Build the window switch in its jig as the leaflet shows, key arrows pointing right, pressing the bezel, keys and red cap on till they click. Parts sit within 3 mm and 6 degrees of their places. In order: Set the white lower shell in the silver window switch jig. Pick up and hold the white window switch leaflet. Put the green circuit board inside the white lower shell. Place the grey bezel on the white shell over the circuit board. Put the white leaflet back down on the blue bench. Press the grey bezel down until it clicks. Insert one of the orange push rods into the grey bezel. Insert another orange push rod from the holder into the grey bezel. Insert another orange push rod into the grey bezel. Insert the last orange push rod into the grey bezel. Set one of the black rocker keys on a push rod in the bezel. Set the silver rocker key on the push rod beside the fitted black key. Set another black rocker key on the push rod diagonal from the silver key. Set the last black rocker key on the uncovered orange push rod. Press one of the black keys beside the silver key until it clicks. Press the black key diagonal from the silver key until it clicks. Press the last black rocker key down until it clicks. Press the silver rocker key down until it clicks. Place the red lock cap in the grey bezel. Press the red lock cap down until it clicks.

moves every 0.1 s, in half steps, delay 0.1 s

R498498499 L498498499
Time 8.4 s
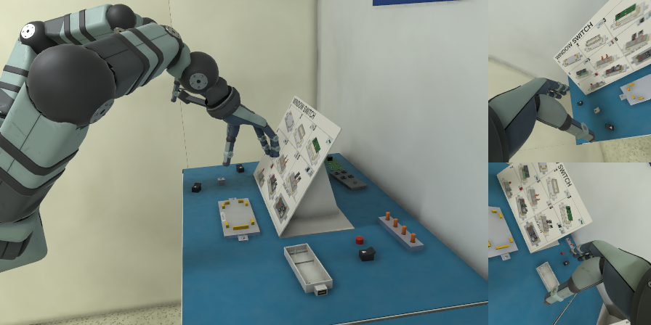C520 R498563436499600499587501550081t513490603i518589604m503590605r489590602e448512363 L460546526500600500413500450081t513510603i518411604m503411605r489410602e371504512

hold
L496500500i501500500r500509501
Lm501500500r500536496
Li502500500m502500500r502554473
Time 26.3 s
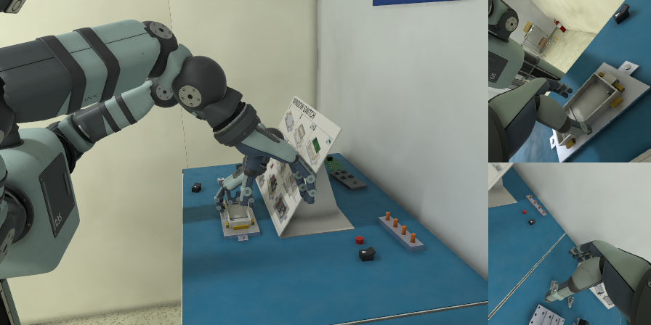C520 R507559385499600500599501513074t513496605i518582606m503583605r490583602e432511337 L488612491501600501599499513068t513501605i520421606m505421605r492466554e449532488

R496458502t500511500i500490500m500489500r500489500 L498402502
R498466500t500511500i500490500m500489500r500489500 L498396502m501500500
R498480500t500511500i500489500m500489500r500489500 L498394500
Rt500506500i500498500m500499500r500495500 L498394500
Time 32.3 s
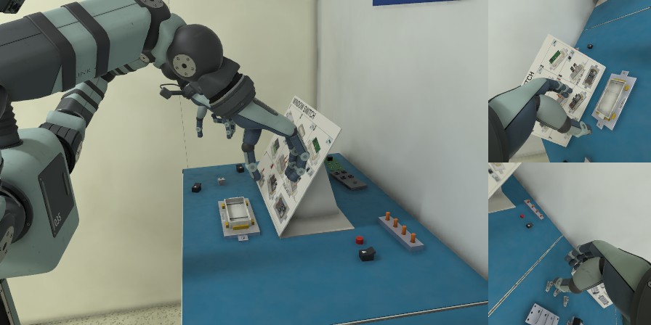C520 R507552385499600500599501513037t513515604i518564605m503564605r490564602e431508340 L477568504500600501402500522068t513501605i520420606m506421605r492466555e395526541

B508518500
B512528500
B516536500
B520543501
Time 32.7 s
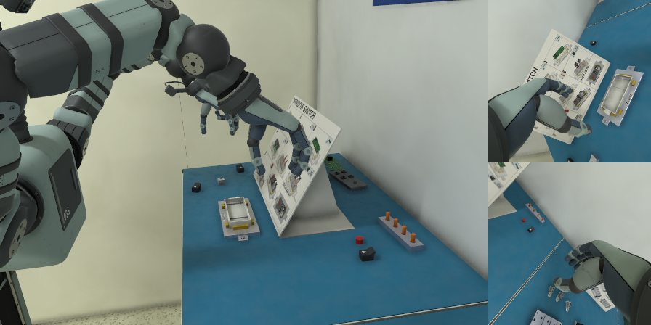C520 R509552393499600500599501513037t513515604i518564605m503564605r490564602e433508347 L480568512500600501402500522068t513501605i520420606m506421605r492466555e398526548

B523549501
B525554500
B526558500
B527561500
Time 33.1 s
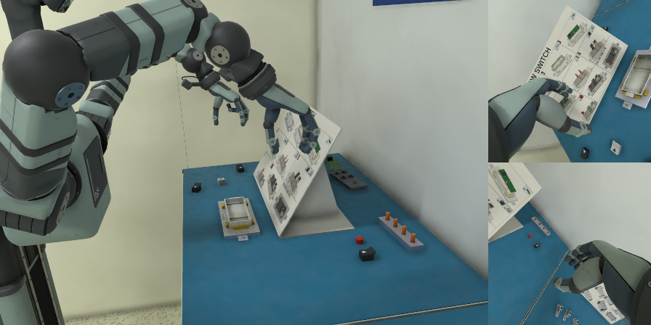C520 R518552421499600500599501513037t513515604i518564605m503564605r490564602e442508376 L488568539500600501402499521068t513501605i520420606m506421605r492466555e406526577

L496498502 B528562500
B528560500
B527558501
B525555501
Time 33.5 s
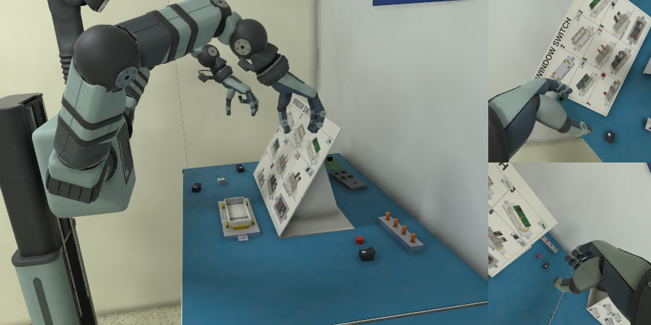C520 R527552450499600499599501513037t513515604i518564605m503564605r490564602e451508404 L496569568500600500402500521068t513501605i520420606m506421605r492466555e415526605

B523550500
B520544500
B517538500
B513529500
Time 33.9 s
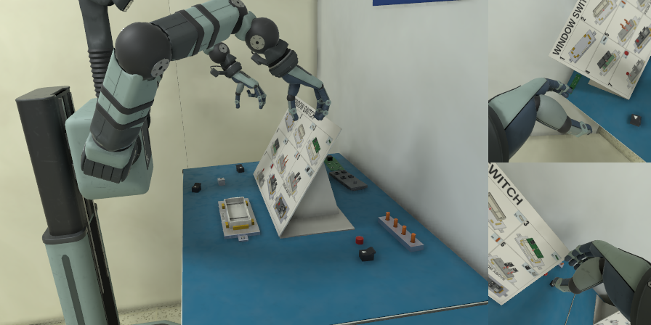C520 R533552471499600499599501513037t513515604i518564605m503564605r490564602e457508425 L503569590500600500402500521068t513501605i520420606m506421605r492466555e421525626

B509521500
B505511500
hold
hold
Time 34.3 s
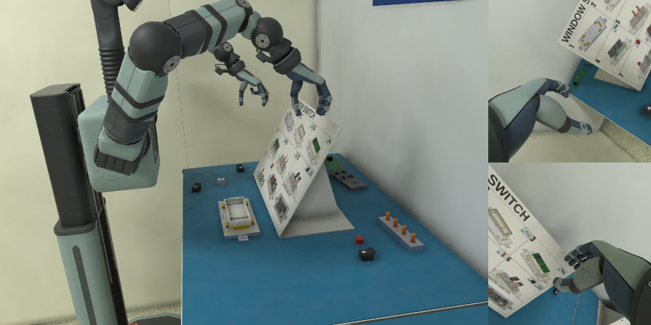C520 R535552477499600499599501513037t513515604i518564605m503564605r490564602e459508431 L505569596500600500402500521068t513501605i520420606m506421605r492466555e423525632

hold
hold
hold
hold
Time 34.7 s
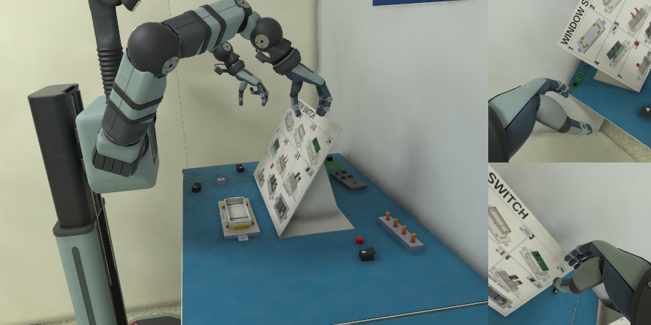C520 R535552476499600500599501513037t513515604i518564605m503564605r490564602e459508431 L505568595500600500402500521068t513501605i520420606m506421605r492466555e423526632

hold
hold
R501492510504502504500
R507484525509502511500
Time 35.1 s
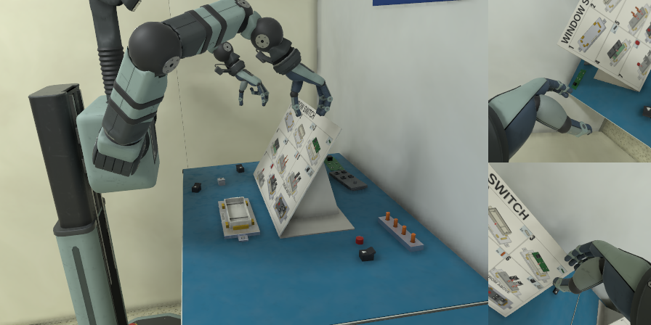C520 R535552477499600500599501513037t513515604i518564605m503564605r490564602e459508431 L505568595500600501402500521068t513501605i520420606m506421605r492466555e423526632

R517474544514504520500
R522468559519506526500
R525468567521508529500
R524470569523508531500e539500617
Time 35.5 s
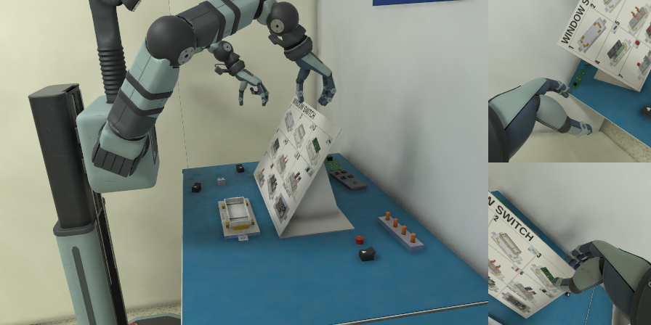C520 R539546488483598512598516510037t513515604i518564605m503564605r490564602e464506443 L505568595500600501402500521068t513501605i520420606m506421605r492466555e423526632

R528480576525508529500e542516626
R529492582525508527500
R530506588527508525500
R529516584526506523500
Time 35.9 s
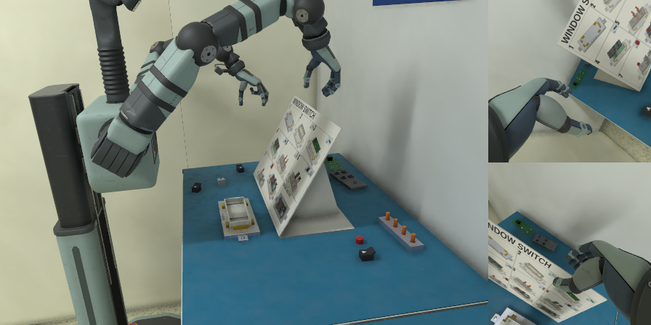C520 R546543509462586533592537509037t513515604i518564605m503564605r490564602e477513475 L505569595500600500402500521068t513501605i520420606m506421605r492466555e423526632

R520528559522506521500
R510536535518506516500
R504532515515504512500
R500526502509502507500
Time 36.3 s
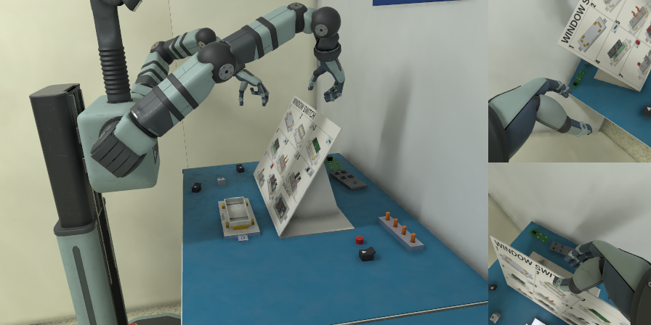C520 R549549519453576544587547511037t513515604i518564605m503564605r490564602e482521480 L505568595500600500402500521068t513501605i520420606m506421605r492466555e423525632

R496514498
R496506498502500502500
R496500498
hold
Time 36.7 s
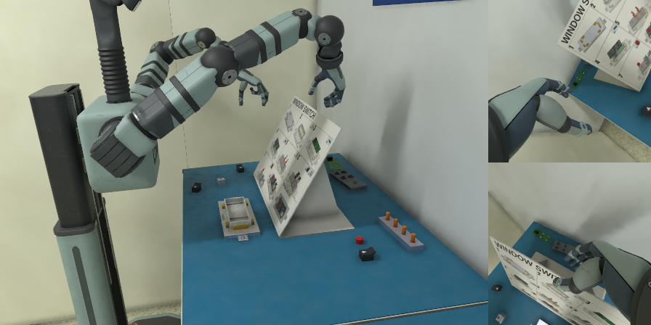C520 R549552519451574547586550512037t513515604i518564605m503564605r490564602e484523479 L505568595500600500402500521068t513501605i520420606m506421605r492466555e423526632

hold
hold
hold
R496500496
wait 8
R491512491500502498500
R487526487500504498500
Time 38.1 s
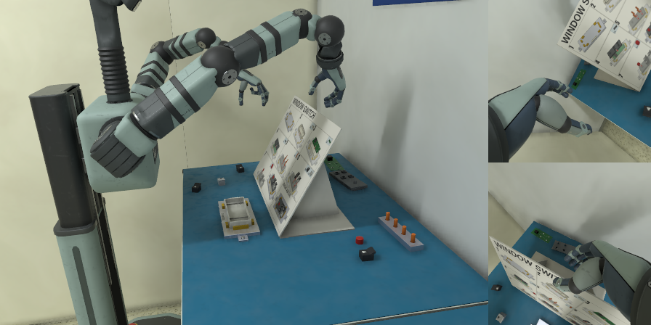C520 R549552519451574547586549512037t513515604i518564605m503564605r490564602e484522478 L505568595500600500402500521068t513501605i520420606m506421605r492466555e423526632

R481534486
R477538489500502500500e512508449
R475538491e512508433
R477534493e510510431
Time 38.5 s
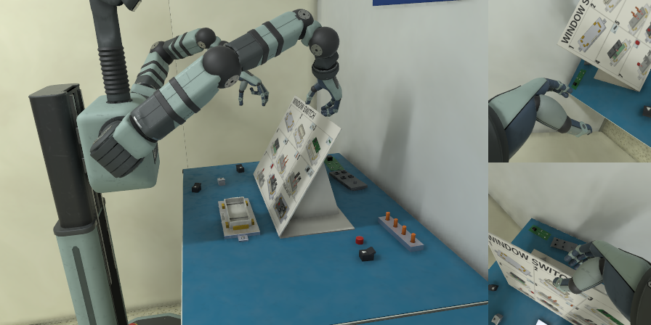C520 R546560517453574548587549510037t513515604i518564605m503564605r490564602e486523466 L505569595500600500402500521068t513501605i520420606m506421605r492466555e423526632

R480528496e506508446
R484520496
R488510499
hold
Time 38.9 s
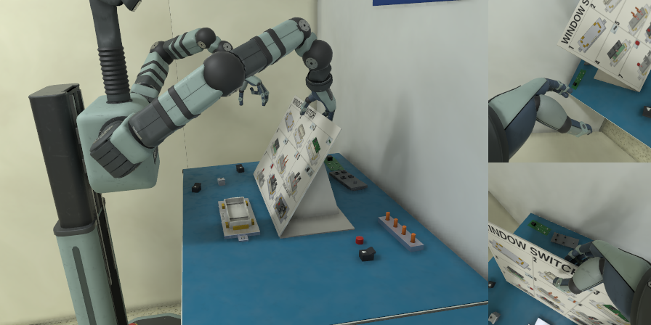C520 R542566516453574548587549510037t513515604i518564605m503564605r490564602e486525456 L505568595500600500402500521068t513501605i520420606m506421605r492466555e423526632

hold
R498500498t500501500i500498500m500498500r500498500
Rt500505500i500495500m500495500r500495500
Ri500495500r500495500
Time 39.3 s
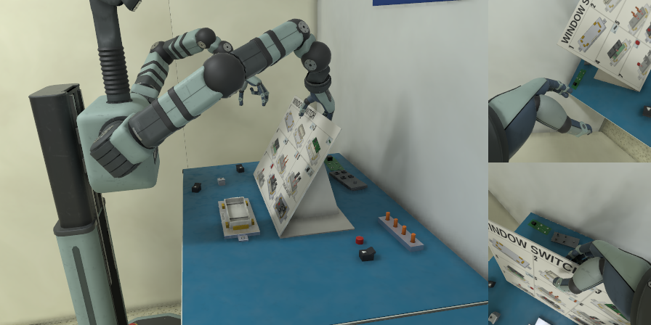C520 R542566516453574548587549510036t513515604i518564605m503564605r490564602e486525456 L505568595500600500402500521068t513501605i520420606m506421605r492466555e423526632

Ri500494500m500495500r500495500
Rt500504500i500494500m500495500r500495500
Ri500494500m500495500r500495500
Rt500504500i500494500m500495500r500495500
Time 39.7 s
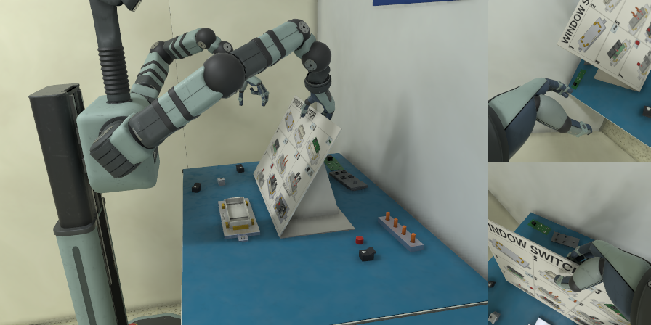C520 R542566516453574548587549510023t513520604i518556606m503557605r490557602e486525456 L505568595500600500402500521068t513501605i520420606m506421605r492466555e423526632

Rt499504500i500494500m500495500r500495500
Rt499504500i500494500m500495500r500495500
Rt500504500i500494500m500495500r500495500
Rt500504500i500494500m500495500r500494500
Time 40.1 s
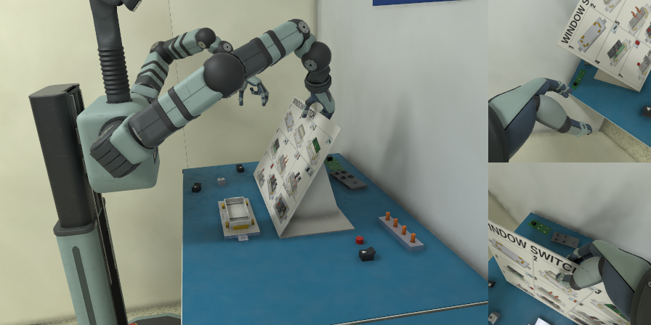C520 R542566516453574548587549510012t512525604i518549606m503551605r490551602e486525456 L505568595500600500402500521068t513501605i520420606m506421605r492466555e423526632

Rt500504500i500494499m500495500r500494500
Rt500504500i500498499m500495500r500494500
Rt500505500m500495500
Rt500505500
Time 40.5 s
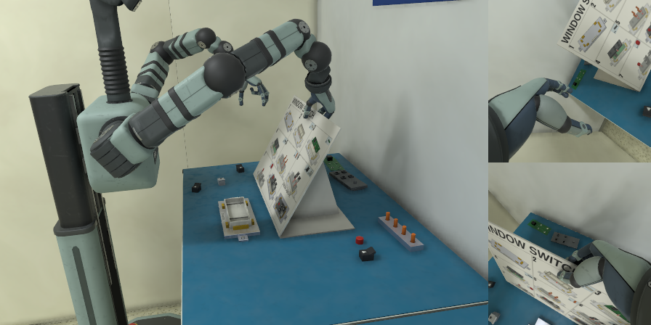C520 R542566516453574548587549510004t513529604i518544606m503545605r490545603e486525456 L505568595500600500402500521068t513501605i520420606m506421605r492466555e423526632

Rt500503500m500499500
Rt501510496i499494498m500496498r500497499
Rt502521491i499488495m501493496r501495498
Rt504528485i499483492m501490494r501494497
R494498497500500498500i499485492r501494497
R484492496501500494500t504528485i499484492m500490494
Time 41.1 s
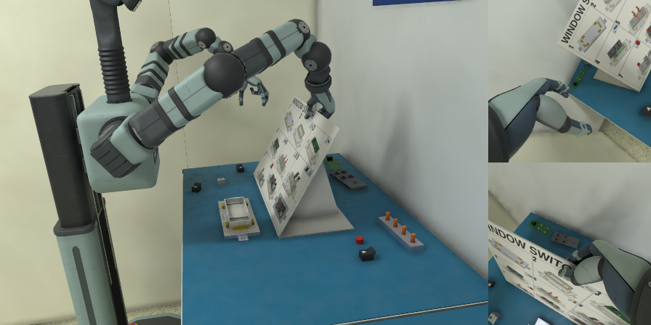C520 R542566516453574548587549510000t513533604i517543605m505543605r489543603e486525456 L505568595500600500402500521068t513501605i520420606m506421605r492466555e423526632

R475484493501500490500e486488460
R467480492502500486500
R461480492502500484500
R458478493502500484500
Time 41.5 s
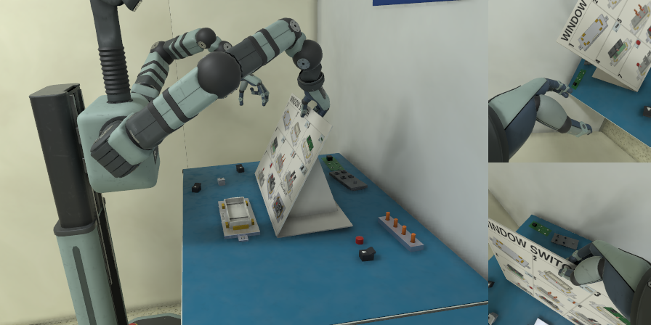C520 R538564516458577548590543511000t513533604i517543605m506543605r489543602e484523448 L505568595500600500402500521068t513501605i520420606m506421605r492466555e423526632

R460480494502500484500
R460484494502500484500
R462482494502500486500
R470470495501500490500
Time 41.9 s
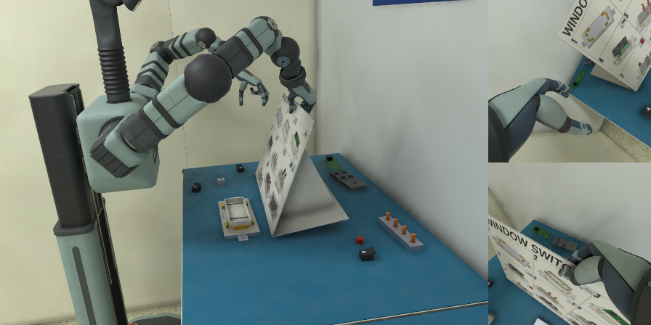C520 R530560515468581549594531511000t513533604i517543605m506543605r489542602e479523437 L505568595500600500402500521068t513501605i520420606m506421605r492466555e423526632

R480458496501500494500
R488448497
R494448499
R496456500e484474516
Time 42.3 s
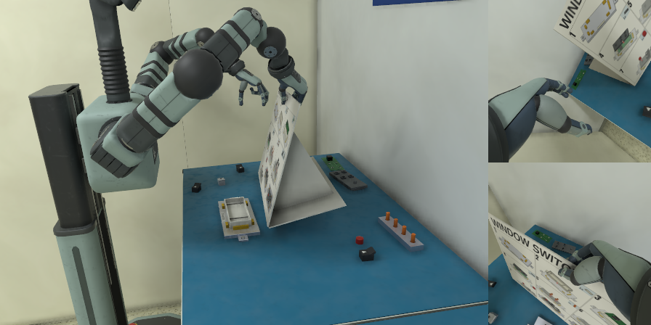C520 R526552514472582550596526511000t514533604i517543605m506542605r489541602e476520435 L505568595500600500402500521068t513501605i520420606m506421605r492466555e423526632

R496468500e485478512
R498480498
R498492498
hold
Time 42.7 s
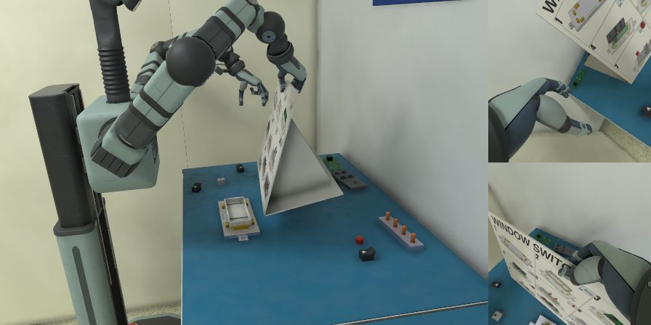C520 R526545514472582550596526511000t514533604i517543605m506542605r490540602e473515438 L505568595500600500402500521068t513501605i520420606m506421605r492466555e423526632

R498500498500500498500
hold
hold
hold
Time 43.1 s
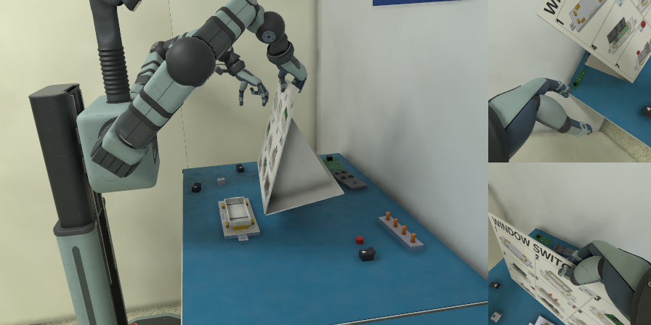C520 R526546514473582550596525511000t514533604i517543605m506542605r490540602e473515437 L505568595500600500402500521068t513501605i520420606m506421605r492466555e423526632

Rt502528485m498490494r501497499
hold
R498498500
hold
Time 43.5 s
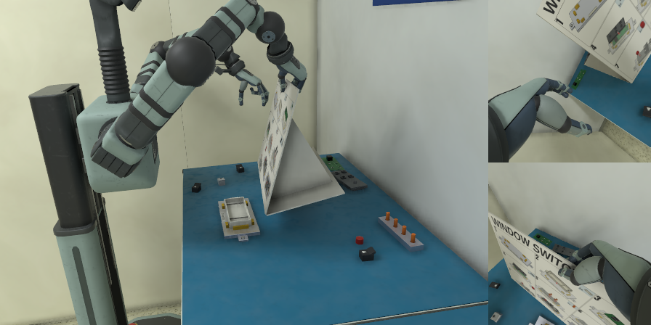C520 R526546514473582550596525511000t514533604i517543605m506542605r490541602e473515438 L505568595500600500402500521068t513501605i520420606m506421605r492466555e423526632

hold
hold
R498496480
R501494458
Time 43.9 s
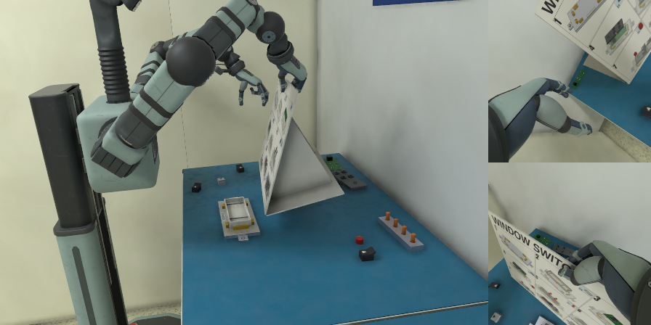C520 R526546515473582550596525511000t514533604i517543605m506542605r490540602e473515438 L505568595500600500402500521068t513501605i520420606m506421605r492466555e423526632

R503494434e478500467
R505492416e472500461
R506492410
R506492410
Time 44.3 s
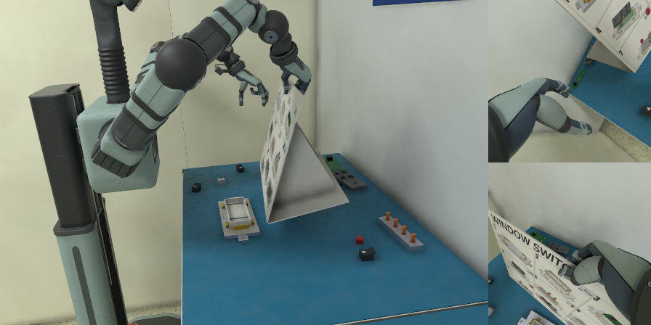C520 R528545499473582550596525511000t514533604i517543605m506542605r490541602e467516428 L505568595500600500402500521068t513501605i520420606m506421605r492466555e423526632

R506492412e473500471
R506494412500498502500e472498477
R506492410
R506492412
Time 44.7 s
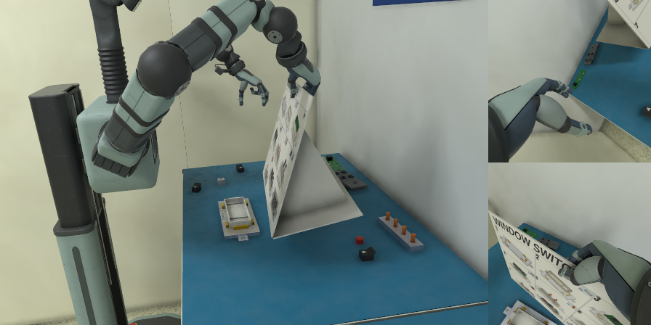C520 R529544480472582550596526512000t514533604i517543605m506542605r490540602e461517422 L505568595500600500402500521068t513501605i520420606m506421605r492466555e423526632

R506494412e481492492
R506494412
R504492414
R505492416e492484515
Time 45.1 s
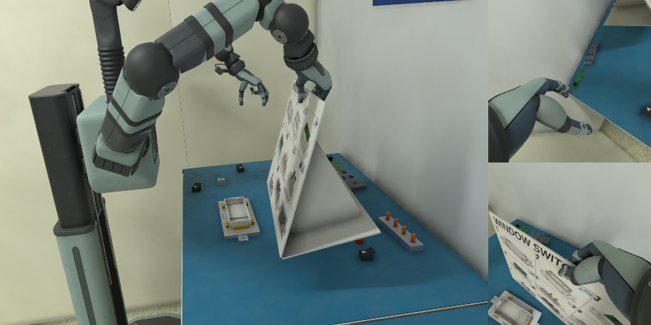C520 R531543463472582550596526512000t514533604i517543605m506542605r490540602e458516420 L505568595500600501402500521068t513501605i520420606m506421605r492466555e423525632

R506492414
R506492414
R508494414500500500500
R508494414
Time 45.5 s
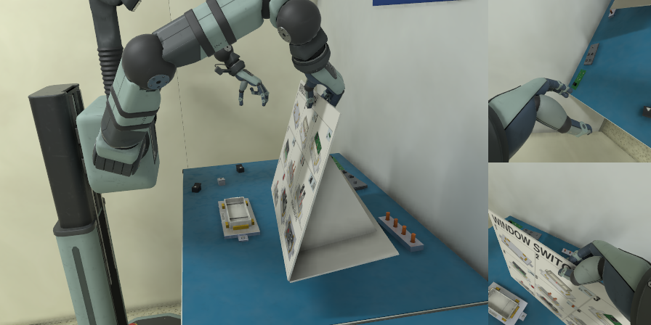C520 R533541441472582550596526512000t514533604i517543605m506542605r490540602e459512426 L505568595500600501402500521068t513501605i520420606m506421605r492466555e423526632

R505494422
R503494436
R499496452
R498496468
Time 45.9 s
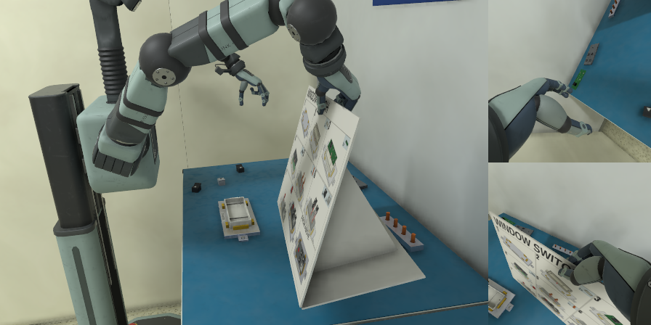C520 R535540425471582550596526512000t514533604i517543605m506542605r490540602e465514429 L505568595500600501402500521068t513501605i520420606m506421605r492466555e423526632

R498498486
hold
hold
R496496502
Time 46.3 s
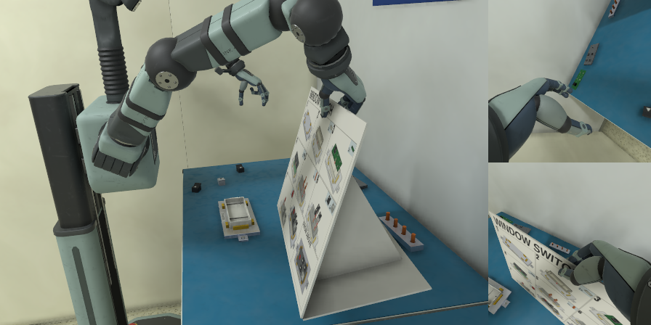C520 R535540422471582550596526512000t514533604i517543605m506542605r490540602e466515428 L505568595500600501402500521068t513501605i520420606m506421605r492466555e423526632

B500500499
B499500489
B498499473
B497499455
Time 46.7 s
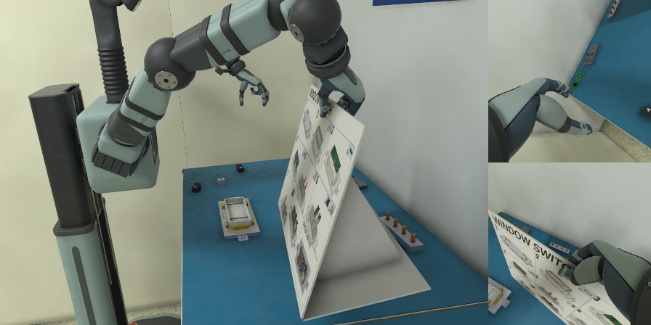C520 R533540419472582550596526510000t514533604i517543605m506542605r490541602e462515426 L506569593500600500403500523068t513501605i520420606m506421605r492466555e427526631

B497499444
B496499441
B496499447
B497499459
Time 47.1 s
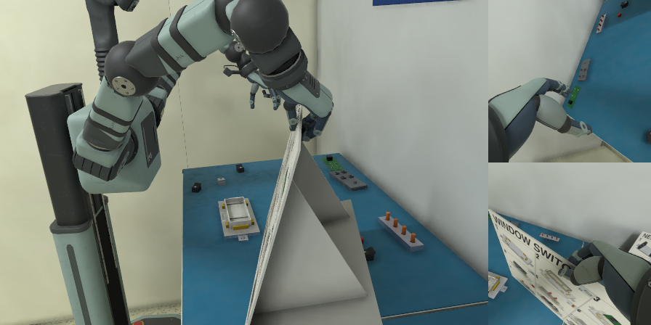C520 R513540397481582555596526494000t514533604i517543605m505542605r490540602e444515416 L516568573500600501408499539068t513501605i520420606m506421605r492466555e445526624

Ri499483491m499490495r500499499 B499500478
hold
Rm499493497
Rm501498499
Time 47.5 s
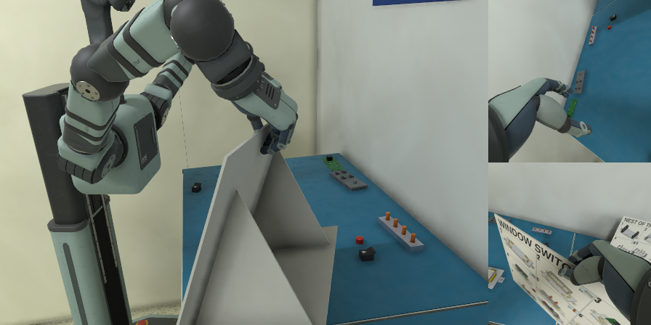C520 R506540391485582556596526489000t513533604i517543605m502541605r490540601e440515414 L519568566500600501410499545068t513501605i520420606m506421605r492466555e449526622

Rt502528485m502499500
Rm502497499
Rm501494497
Ri498484492m501492496
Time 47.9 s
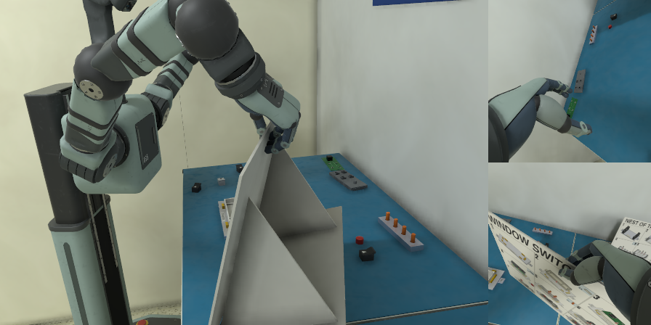C520 R506540391484582555596526489000t513533604i518543605m503543606r490542602e440515414 L519568566500600501410500544068t513501605i520420606m506421605r492466555e448526622

hold
hold
Ri497485493
L505504505500498500500t500497500i500502500m500503500
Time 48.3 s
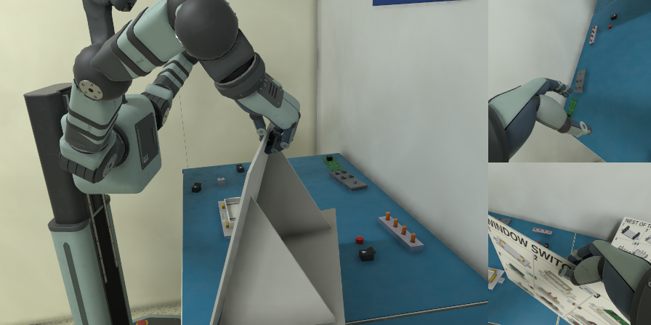C520 R506540391484582555596526489000t513533604i519543605m504543606r490542602e440515414 L519568566500600501410500544068t513501605i520420606m506421605r492466555e448526622

L518516512500494500500t500493500i500505500m500507500
L537532519500488500500t500490500i500508500m500510500
L554548529500484500500t500489500i500510500m500511500
Ri497486493m500492495 L569558535500480498500t500489500i500510500m500510500
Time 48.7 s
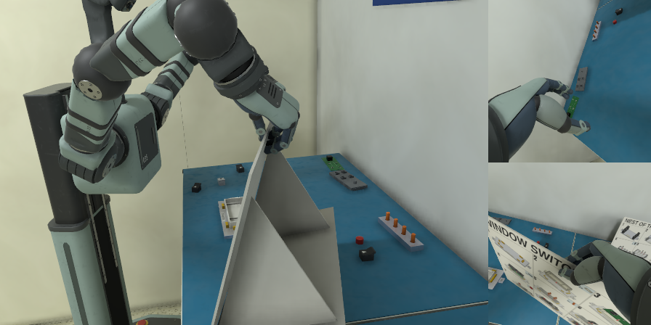C520 R506540391484582555596526489000t513533604i520543605m504543606r490542602e440515414 L523572568500600501408499540057t513495605i520425606m506427606r492466555e451526622

L574562539500478498500t500496500i500509500m500505500
Ri497485492 L576562540498478498500t500497500i500503500m500504500
Ri499482490m502495497 L576562540498478498500t500501500i500501500m500501500
L576564538500476500500t500496499i500503499m500504499
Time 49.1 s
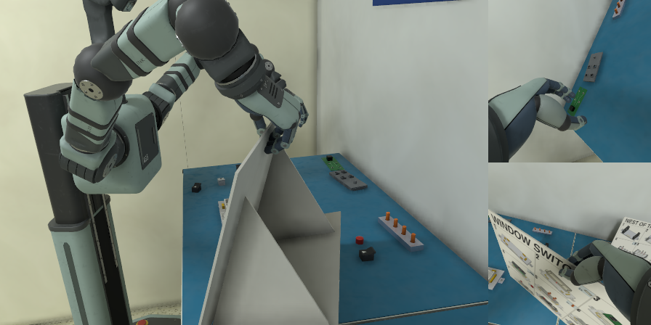C520 R506540391484582555596526489000t513533604i518543605m502542605r490541602e440515414 L542587577500600500403500523038t513487605i520436606m506436606r492466555e461531617

Ri498483491r500499500 L576564538500476500500t500499500i500502500m500501500
Ri498484492m501492496 L576562538500478498500t500499500i500502500m500501500
L571560535500480498500t500499500m500499500
Ri498483491m500491495r501496498 L563554532500480498500
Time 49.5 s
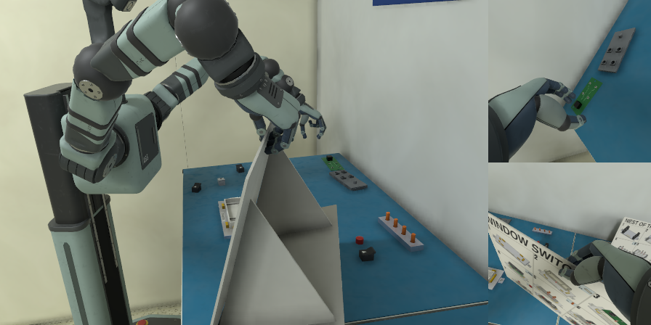C520 R506540391484582555596526489000t513533604i517543605m504543606r489542603e440515414 L559601586499600500400499506035t513485604i520438606m506438605r492466555e473536610

L552544527500484498500
L539532521500488498500
Ri498484492m500493496r500498499 L526522515500492498500
L515512508500494498500
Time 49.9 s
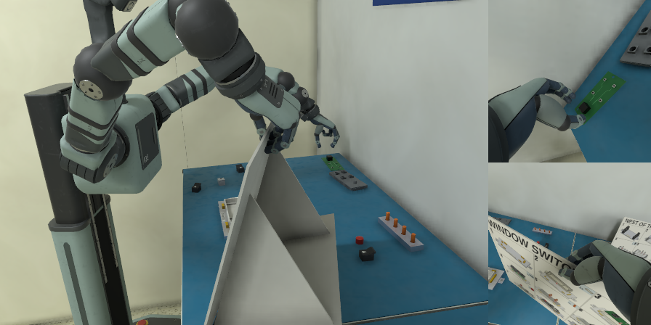C520 R506540391484582555596526489000t513533604i519543605m503542605r490541602e440514414 L570611591500600500400500495034t513484604i520438606m506437605r492466555e480541603

L504504503
Ri499482491m502495498 L498500502
L496498503500500500500
Rt502527486i499481490
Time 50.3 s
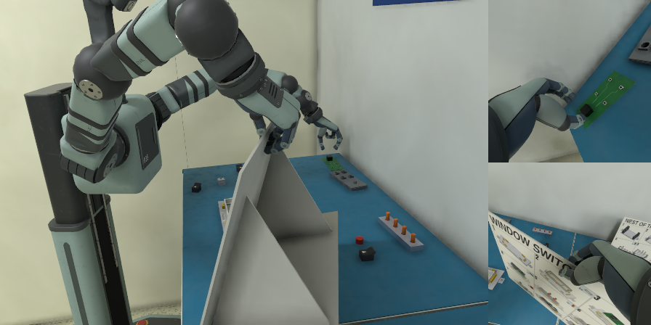C520 R506540391484582555596526489000t513533604i517543605m502543605r489542602e440514414 L572612592500600500400500493034t513484604i520438606m506437605r492466555e481542603

Rm501492496
hold
Ri498483491m501491495r501497499
hold
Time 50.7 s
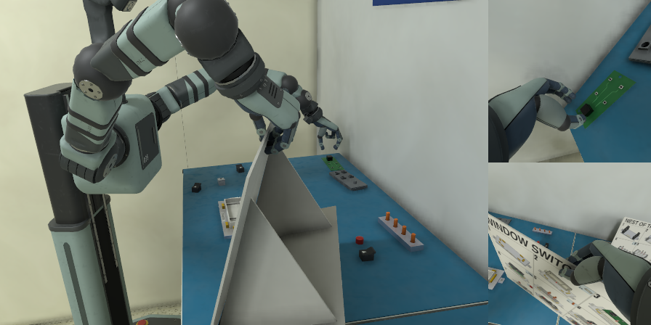C520 R506540391484582555596526489000t513533604i518543605m503543606r489542602e440514414 L571612592500600500400500493034t513484604i520438606m506437605r492466555e481542603

hold
Ri498484492m499489494 L500512502
L502524502
Rm499488493 L502532502
